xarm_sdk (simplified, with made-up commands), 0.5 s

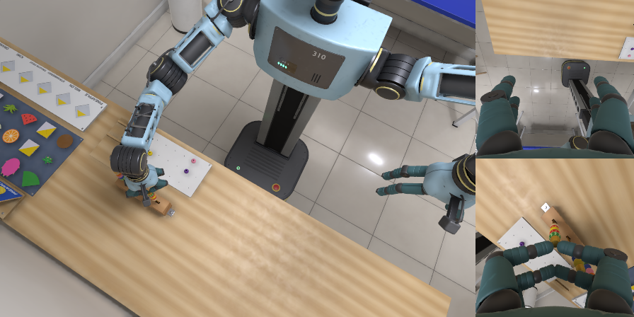R 584 -248 172, 1 0 -100, 74 -67 0, 3, tips 19 -9 109, 19 11 109, -19 5 107, -19 -6 107. L 404 341 518, 0 0 -100, 0 -100 0, 112, tips 19 66 131, 19 -66 131, -19 -66 131, -19 66 131. Base. Camera 716 68 1078, -36 -12 -93, -47 88 6
right.set_servo_cartesian([583.7, -247.6, 171.7, 179.8, -0.2, 47.6])
right.set_gripper_position(27)
right.move_thumb(18.6, -9.0, 109.2)
right.move_index(18.6, 10.6, 109.5)
right.move_middle(-18.6, 5.3, 106.9)
right.move_ring(-18.6, -5.5, 106.8)
left.set_servo_cartesian([404.1, 341.5, 517.7, 179.9, 0.1, 0.1])
left.set_gripper_position(850)
left.move_thumb(18.6, 66.1, 131.0)
left.move_index(18.6, -66.1, 131.0)
left.move_middle(-18.6, -66.1, 131.0)
left.move_ring(-18.6, 66.1, 131.0)
base.move(0.0, 0.0, 0.0)

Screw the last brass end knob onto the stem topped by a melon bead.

right.set_servo_cartesian([579.3, -225.7, 171.0, 180.1, 0.1, -24.1])
right.set_gripper_position(0)
right.move_thumb(18.6, -1.6, 103.7)
right.move_index(18.6, -0.9, 101.0)
right.move_middle(-18.6, -1.6, 101.6)
right.move_ring(-18.6, 2.2, 100.9)
left.set_servo_cartesian([404.2, 341.5, 517.6, 179.9, 0.1, 0.1])
